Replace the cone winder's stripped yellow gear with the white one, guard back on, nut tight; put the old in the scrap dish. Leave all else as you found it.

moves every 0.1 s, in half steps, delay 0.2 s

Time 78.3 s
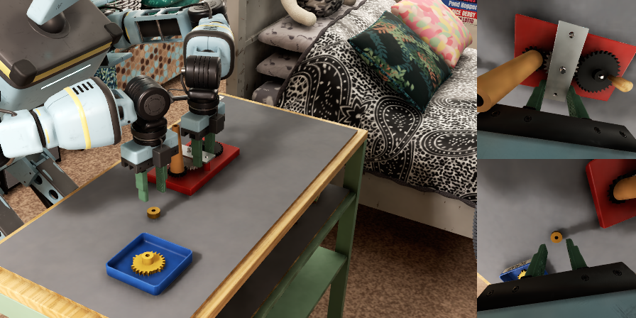C530 R461681525500600500566500575037e390634493 L485685567500600500549500587039e484629644

R500524500 L500502500500500500512
R500548500
R498554500
R498542500
R500524500 L500498500
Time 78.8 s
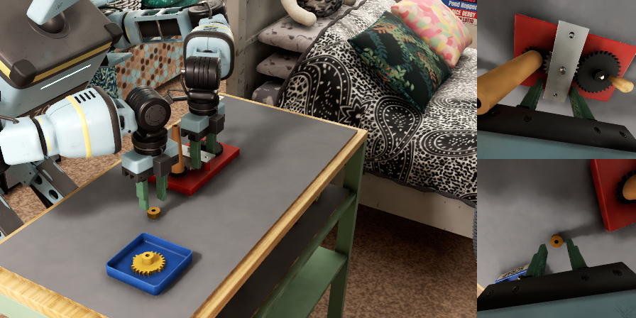C530 R461688525500600500566500575037e390637493 L485685567500600500549500587051e484629644

R500508500500502500463 L500494500
L500476500
R500498500500498500500 L500452500
L500430502
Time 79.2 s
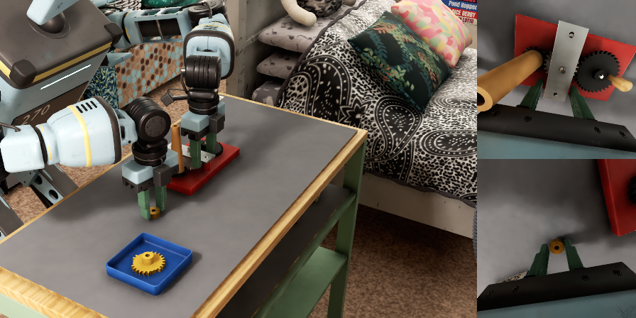C530 R460693525500600500567500574025e390640492 L485684567500600500549500587051e484629644

L506418507
L522432534e498460531
L536456562e512476557
R500500502 L543478579e520494575
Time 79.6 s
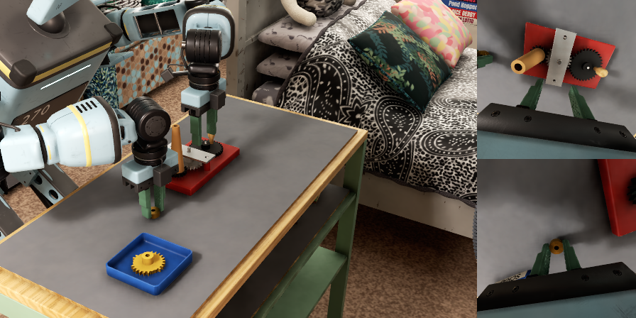C530 R460693525500600500566500575025e390640492 L486669569500600500549500587051e483622644

L548494584e519500582
L548500584
L548502584
L548500584
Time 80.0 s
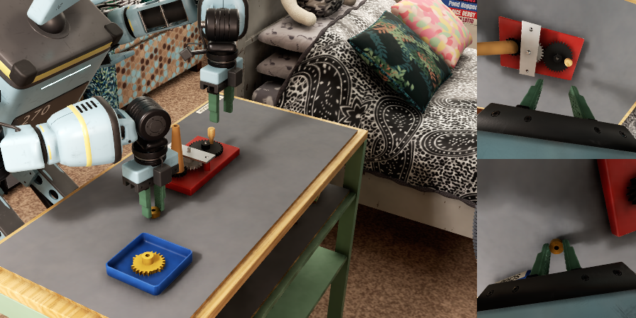C530 R460693526500600500566500575025e390640492 L496664586500600500549500587051e486619660

L546500582
L546500580
L542500573e497506562
L532500557e495502546
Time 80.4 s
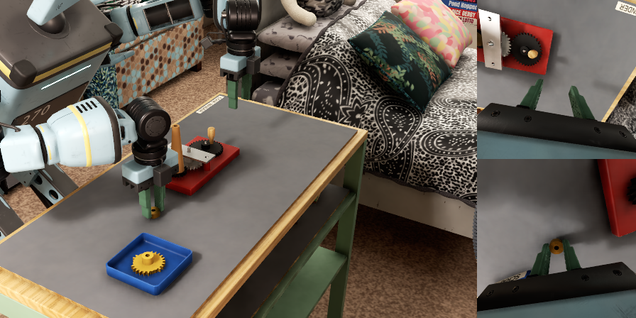C530 R460693526500600500566500575025e390640492 L506664605500600500549500587051e488622676

L522500538e496502529
L510500518
L503500505
hold
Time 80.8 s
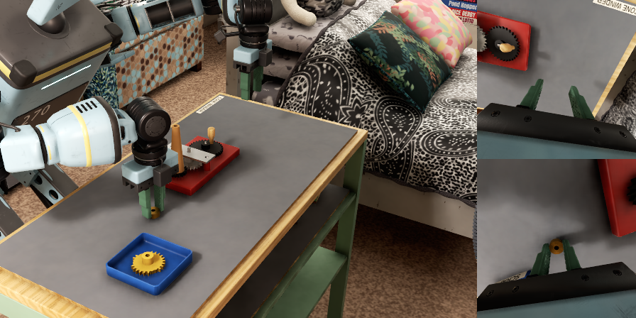C530 R460693526500600500566500575025e390640492 L512665616500600500549500587051e488623687

hold
R500474500500496500500
R500446502500488500500
R504424509500478500500e508460510
R508416517500468500500e510454516
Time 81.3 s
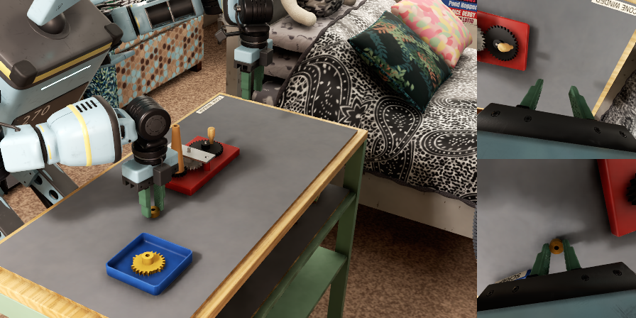C530 R460691525500600500565500576025e390639492 L513665616500600500549500587051e488623687

R510414529500464500500 L500500500
R515418540500464500500
R517426552500466500500
R521434561500466500500
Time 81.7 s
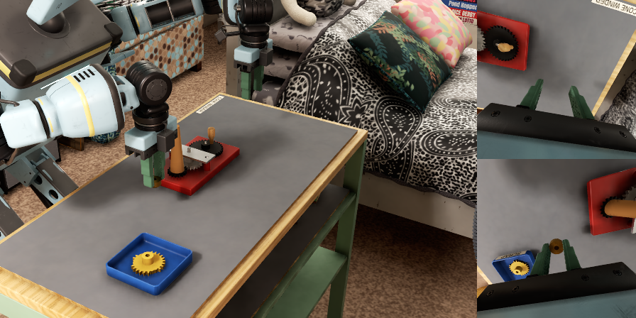C530 R462673529500600500547500588025e392630496 L512665616500600500549500587051e488623687

R525444570498464500500
R526454576498464500500
R527462580500464500500
R528470582502466500500
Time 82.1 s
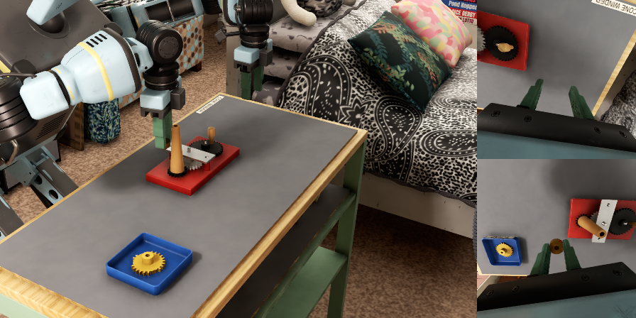C530 R466658543500600500522500598025e401623505 L512665616500600500549500587051e488623687

R528484586500466498500e542482563
R528502584500464498500e539492559
R523534569500464500500e533516542
R516564548502466500500e525532519
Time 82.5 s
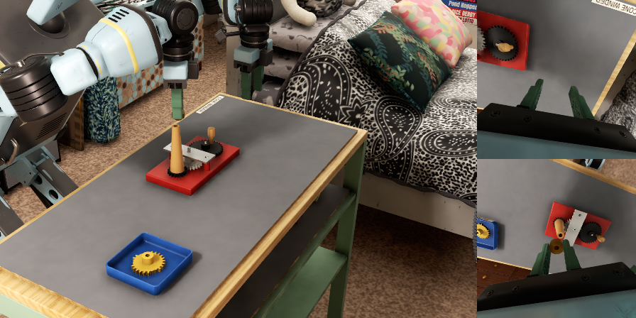C530 R472652561500600500495500600025e411619518 L512665616500600500549500587051e488623687

R509584523502466500500
R503584505500468500500
R500570500500474500500
R500548500500482500500
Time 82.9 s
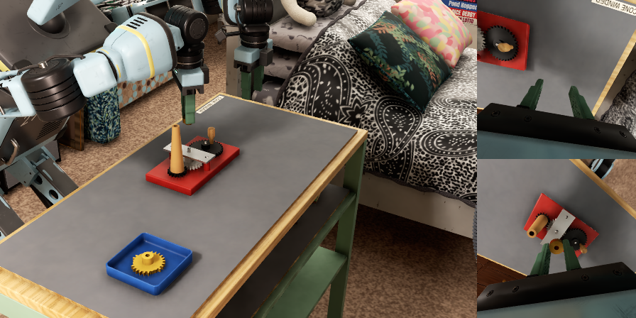C530 R476664572500600500468500595025e417625524 L512665616500600500549500587051e488623687

R500524500
R500506500500498500500
hold
R498500500
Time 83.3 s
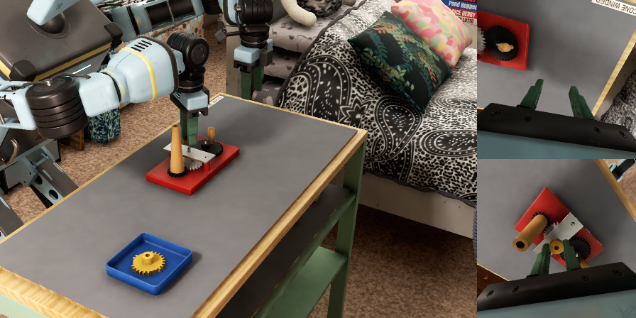C530 R476675572500600500455500589025e418631522 L512665616500600500549500587051e488623687

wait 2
R500500500
R498502500
R498506500
R500508498
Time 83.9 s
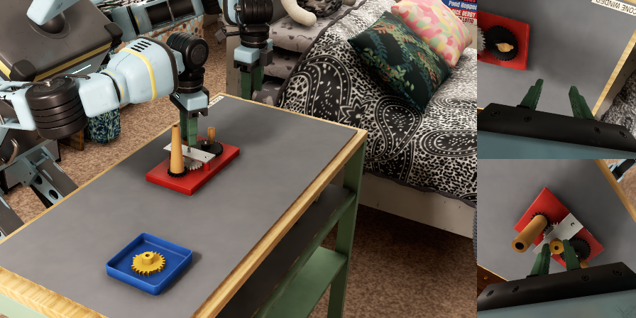C530 R476675573500600500455500589025e418631522 L512665616500600500549500587051e488623687

R500508498
R500508500
R500510502
R498510500
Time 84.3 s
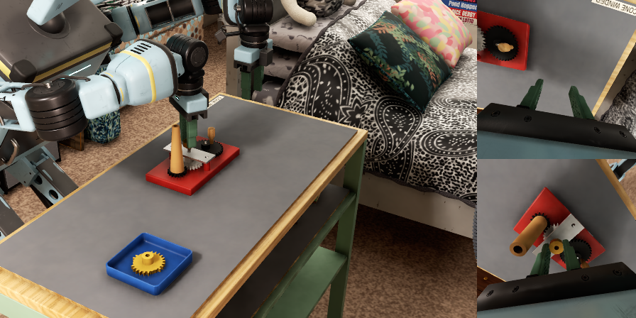C530 R476677572500600500455500589025e418632521 L512665616500600500549500587051e488623687

hold
R500500500
hold
R498500500
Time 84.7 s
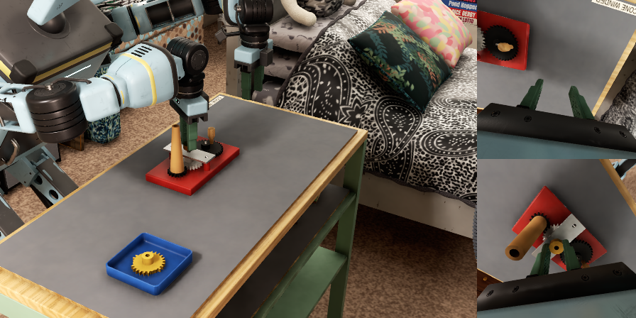C530 R476678572500600500455500589025e418633521 L513665616500600500549500587051e488623687

hold
hold
hold
R498500500500546500500
R498500502500592500500
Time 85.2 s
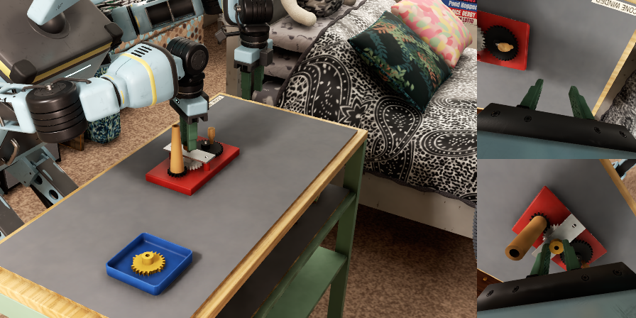C530 R476678572500600500455500589025e418633521 L512665616500600500549500587051e488623687

R498500502500608500500
R498500502500610500500
R498500502500612500500
R498500502500612500500e497484503
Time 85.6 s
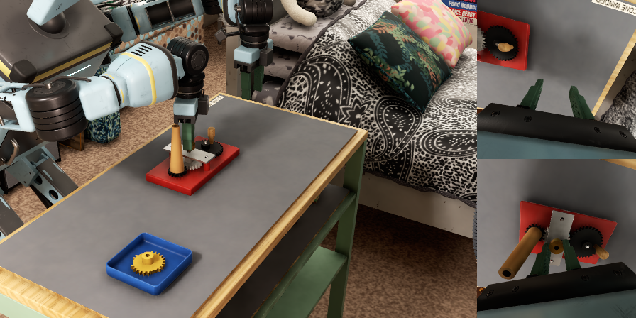C530 R476678572500600500518500598025e418632521 L512665616500600500549500587051e488623687

R498500502500610500500
R498500502500610500500
R498500502500612500500
R501502504500612500500
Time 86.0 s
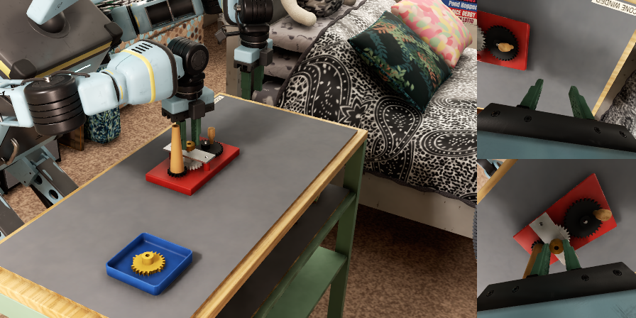C530 R476678573500600500585500553025e417629522 L512665616500600500549500587051e488623687

R500502502500610500500
R500502502500610500500e497482503
R500502502500612500500
R500502502500610500500
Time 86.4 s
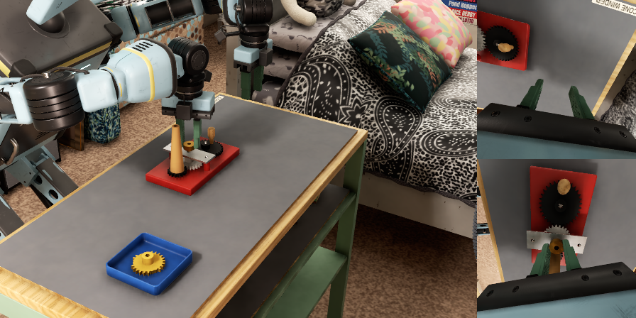C530 R476678573500600500596500472025e417628522 L512665616500600500549500587051e488623687

R500502502500610500500
R500502502500610500500
R500502500500610500500e497480507
R500502500500610500500
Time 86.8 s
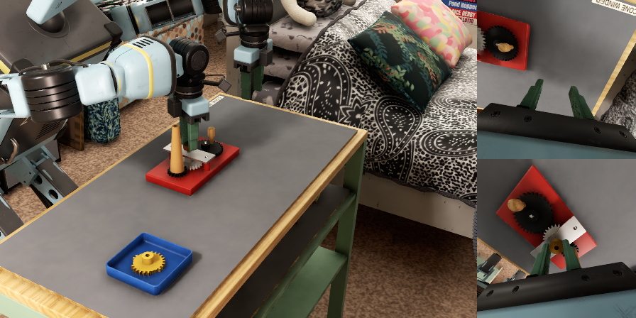C530 R476678572500600500543500410025e416624522 L512665616500600500549500587051e488623687

R500502500500610502500
R500502500500610502500
R500502500500610500500
R500502500500610500500
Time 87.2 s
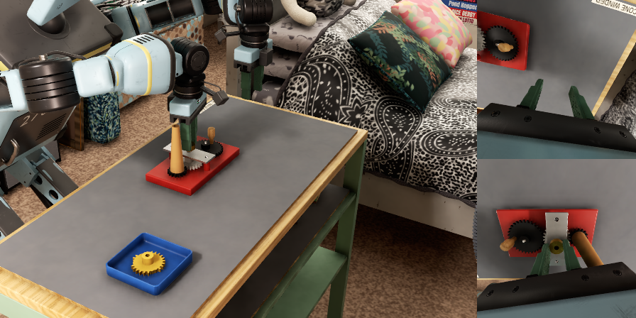C530 R476678572500600500461500408025e416620523 L512665616500600500549500587051e488623687

R500504500500610502500e496478509
R498504498500610502500
R498504498498610500500
R498504498498602502500
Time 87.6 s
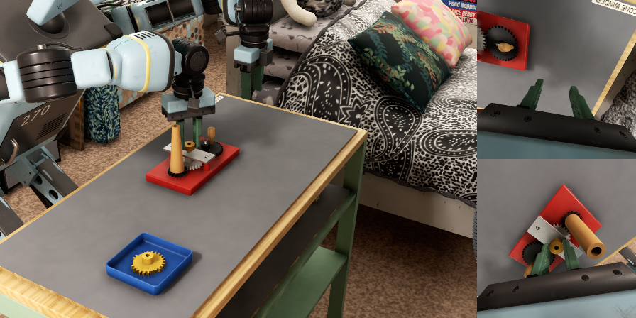C530 R476678572500600500406500467025e415616525 L512664616500600500549500587051e488623687

R498504500500564502500
hold
hold
hold
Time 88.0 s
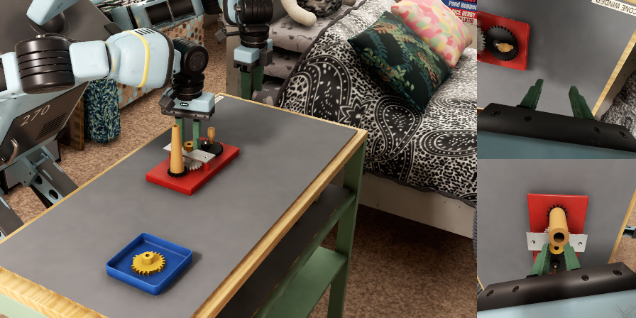C530 R476678572501600500403500526025e414612527 L512665616500600500549500587051e488623687

R500500500500500500500
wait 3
R500502500500498500511
R498504498500490502500
R498502498500452502500
R500500500500410500500
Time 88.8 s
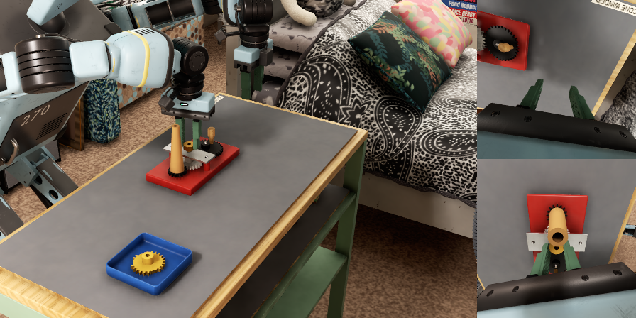C530 R476679572501600500403501526030e414612527 L512665616500600500549500587051e488623687

R502500500500394498500
R500500500500390500500
R500500500500390500500
R500500500500390500500e503514495
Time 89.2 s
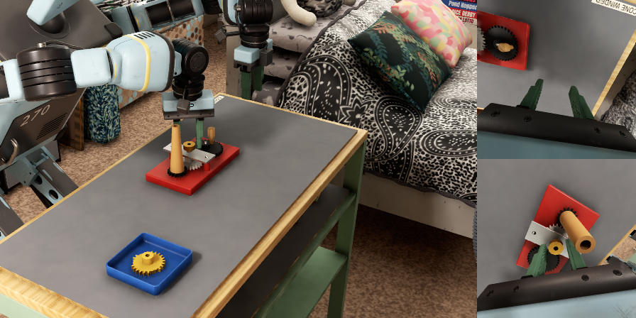C530 R476679572500600500404500470036e415616525 L512665616500600500549500587051e488623687

R500500500500390500500
R500500502500390500500
R502500500502392500500
R500500500502392500500
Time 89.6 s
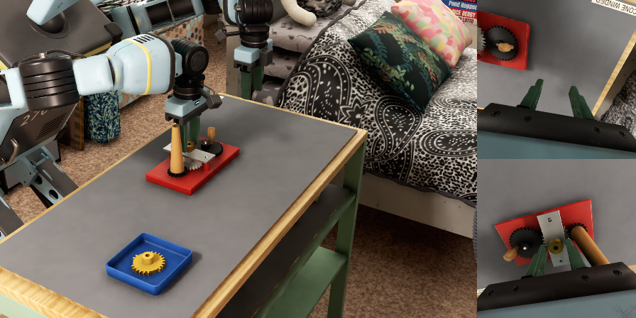C530 R476679572500600500459500409036e415620523 L512665616500600500549500587051e488623687

R500500500500390500500
R500500500500390500500e502508500
R500500502500390500500
R500498500500390500500
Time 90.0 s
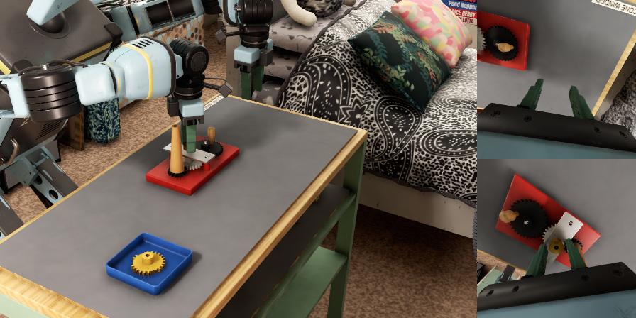C530 R476679572500600500539500408036e416625522 L512665616500600500549500587051e488623687

R500498500500390500500
R502500500502392500500
R500500500500390500500
R500502500500390500500e502508500
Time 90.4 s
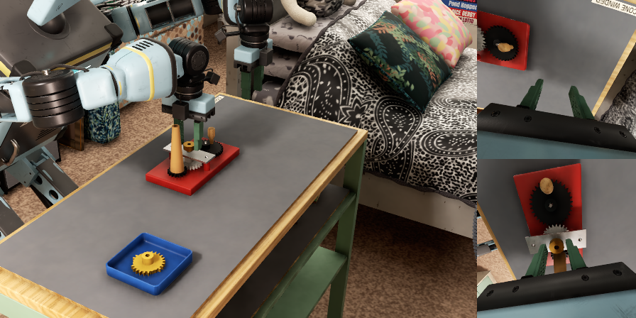C530 R476679572500600500595500468036e417627522 L512665616500600500549500587051e488623687

R500500502500390500500
R500500500500390500500
R500500500500390500500
R500500500500392500500
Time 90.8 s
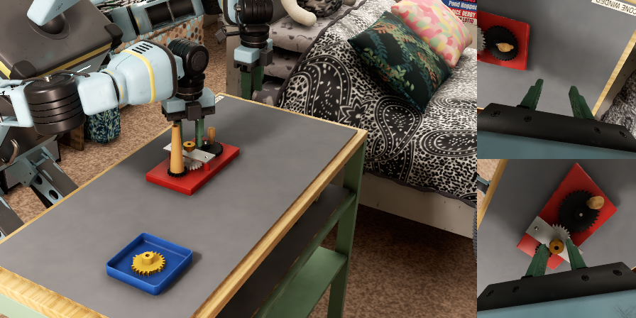C530 R476679572500600500587500549036e417630522 L512665616500600500549500587051e488623687

R500500500500392500500e502502502
R500500500500390500500
R500500500500390500500
R500500500500398500500
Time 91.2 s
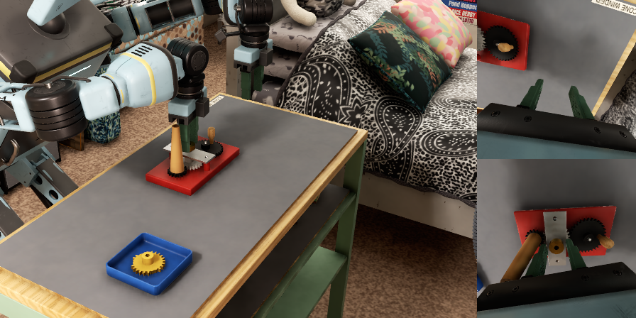C530 R476679572500600500523500597036e418632521 L512665616500600500549500587051e488623687

R500500500500436500500
R500500500500478500500
hold
R500500500500500500464
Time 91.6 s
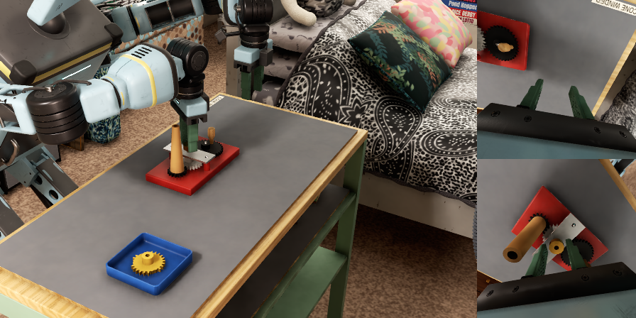C530 R476679572500600500456500590036e418634521 L512665616500600500549500587051e488623687

hold
hold
hold
hold
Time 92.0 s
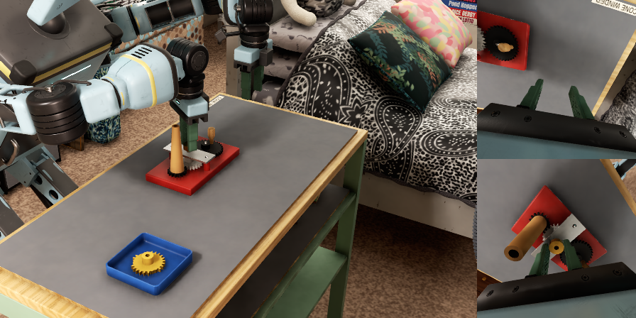C530 R476679572500600500454500589026e418634521 L512665616500600500549500587051e488623687

hold
R500500500500548500500
R500500500500594500500
R500500500500608500500
R500500500500610500500e498488500
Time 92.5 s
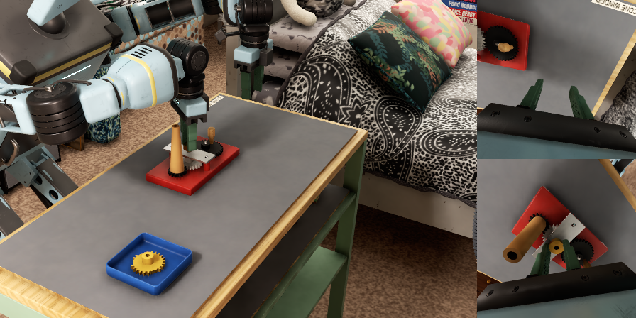C530 R476679572500600500468500595025e418634521 L512665616500600500549500587051e488623687

R500500500500610500500
R500500500500610500500
R500500500500610500500
R500500500500610500500e498486502
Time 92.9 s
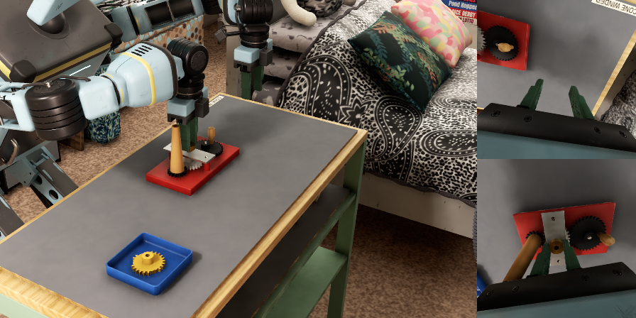C530 R476679572500600500548500588025e418631521 L512665616500600500549500587051e488623687

R500500500500610500500
R500500500500608500500
R500500500500610500500
R500500500500610500500e497482503
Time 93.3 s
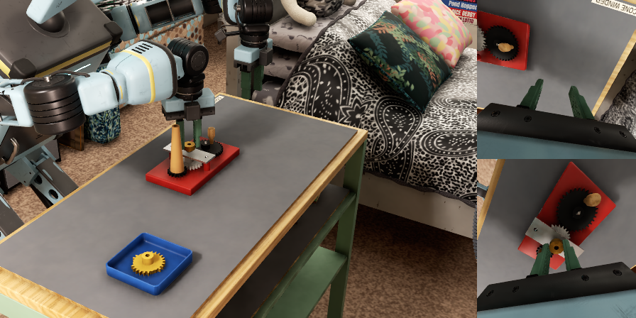C530 R476679572500600500597500523025e417629521 L512664616500600500549500587051e488622687

R500500500500610500500
R500500500500610500500
R500500500500610500500
R500500500500610500500
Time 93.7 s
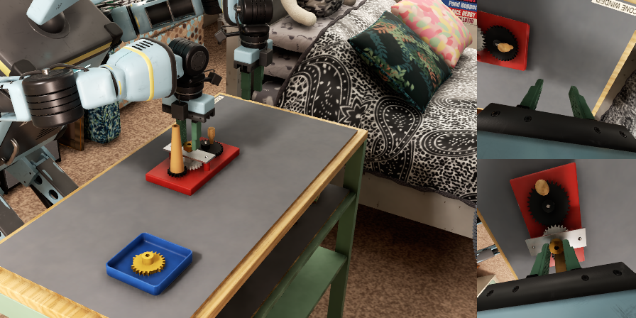C530 R476679572500600500582500443025e417626522 L512665616500600500549500587051e488623687

R500500500500610500500
R500500500500610500500e497482505
R500500500500610500500
R500500500500610500500
